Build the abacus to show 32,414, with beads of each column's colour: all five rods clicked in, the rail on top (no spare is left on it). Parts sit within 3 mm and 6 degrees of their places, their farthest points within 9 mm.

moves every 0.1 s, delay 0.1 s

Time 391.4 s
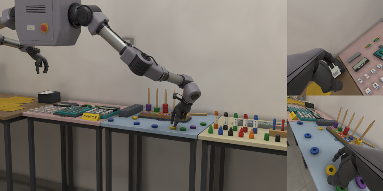C510 R545627754472596493489504599028t515517624i523575626m505544574r489540566l473538559e499543706 L331574892500600500453500411048t515485624i523422625m505422625r489460566l473462559e262508813

R499512503t500501500i500499500m500499500r500500501l500500501
R500511501t500503500i500497500m500500501r500500501
Rt500503501i500497501m500500501r500500501l500500501
R500502500
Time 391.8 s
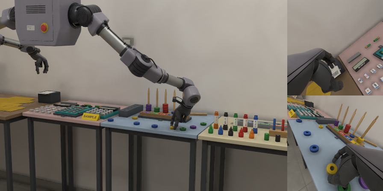C510 R545631755472596493489504599022t515521624i523572626m505543575r489540567l473538560e498545711 L330574893500600500453500411048t515485624i523422625m505422625r489460566l473462559e262508813

R500501499499500500500t500504500i500495500
R500501499t500505500i500494500
Rt500505500i500493500
R500500499t500503499i500495499m500500499r500500499
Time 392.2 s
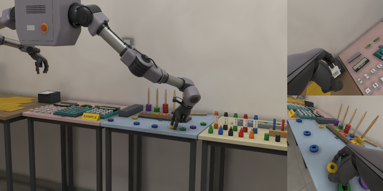C510 R545631755471596493489504599018t515524625i522570626m505543575r489540567l473538560e498545711 L330574893500600500453500411048t515485624i523422625m505422625r489460566l473462559e262508813

R500494499500502500500t501509498i499489497m500500497r500500497l500500498
R501484501500505500500t502516496i499484495
R505471509500510500500t501513497i499489496m500500497r500500497l500500497
R508462520500514500500t501508498i499494498m500500497r500500497
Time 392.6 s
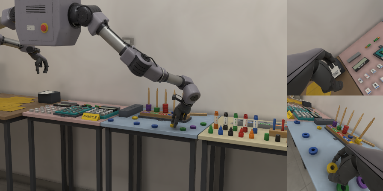C510 R546625756471596494497505600016t514524624i522567626m505544572r489540564l473538558e499542703 L330574892500600500453500412048t515485624i523422625m505422625r489460566l473462559e262508813

R510458530500516500500m500500497r500500497l500500498
R511458536500517500500t502509498i499491498m500500497r500500497l500500498
R512459540500518500500t502511498i499489497m500500497r500500497l500500498
R513459540501518500500t503512497i499487496m500500497l500500498
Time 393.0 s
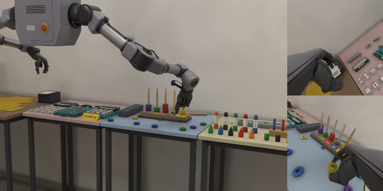C510 R550607771471596501521505598016t514525624i522568625m505544568r489540560l473538555e501536697 L330574893500600500453500411048t515485624i523422625m505422625r489460566l473462559e262508813

R514459539501518500500t503514497i499486496m500500497r500501497l500501498
R514459540500518500500t503512497i499488497m500500497l500501498
R514461542500517500500t502511498i499490498l500501498
R514466544500516500500t502512497i499488497m500501498r500501499l500501498
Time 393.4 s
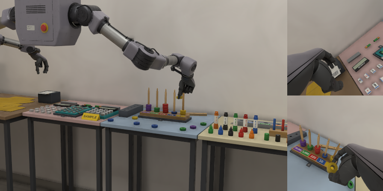C510 R556590787472596508544505590016t515525624i522568625m505544564r488541557l473539553e503537703 L330574893500600500453500411048t515485624i523422625m505422625r489460566l473462559e262508813

R515476546500512500500t502510498i499489497
R515487546500508500500t502509499i499491498r500501499l500501499
R511496537500504500500t502510498i499489497r500501499l500501499
R507501524t502513497i499488496
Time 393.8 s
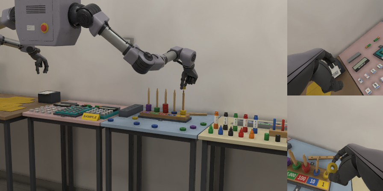C510 R562583804473596512555505583017t515524624i522568626m505545563r488542556l472540551e502542720 L330574893500600500453500411048t515485624i523422625m505422625r489460566l473462559e262509813

R504502510t502511497i499489497r500501500
R501501503t501509498i499491498
Rt501507499i499493499
hold
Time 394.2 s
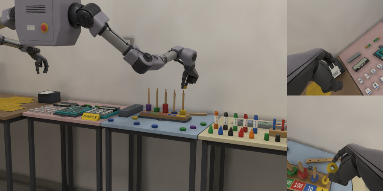C510 R563584808473596512556505583017t515524624i522568626m505545563r488543556l472540551e501543730 L330574893500600500453500412048t515485624i523422625m505422625r489460566l473462559e262508813

hold
Rt502508498l500500501
hold
hold
R500505499
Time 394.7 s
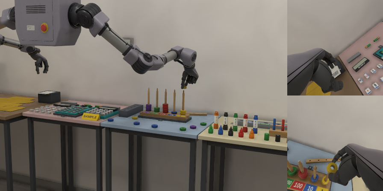C510 R563584808473596512556505583017t515525624i522569626m505545563r488543556l472540552e501543729 L330574893500600500453500411048t515485624i523422625m505422625r489460566l473462559e262508813

R501510499
R500516499
R500519500
R499523500
